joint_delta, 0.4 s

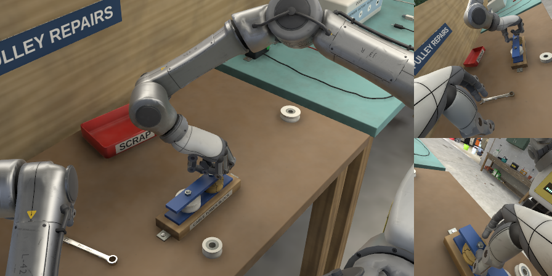R joints 108 21 -124 66 -42 98 18, 558 -55 79, 2 -15 -99, -87 -49 6, 13, tips 16 30 122, 18 71 124, 7 47 80, -11 44 71. L joints 43 77 -23 117 98 -72 -8, 586 325 181, 0 0 -100, -58 82 0, 47, tips 13 -19 134, 26 -82 135, 6 -82 135, -11 -44 71. Torso joints 669. Base. Camera 6 628 861, 50 -61 -61, -77 -64 1

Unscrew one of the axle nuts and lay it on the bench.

R450602500523704378833501t500500500i500500500m500500500r500500500 L500501501500501500500499t500499499m500500500r500500500
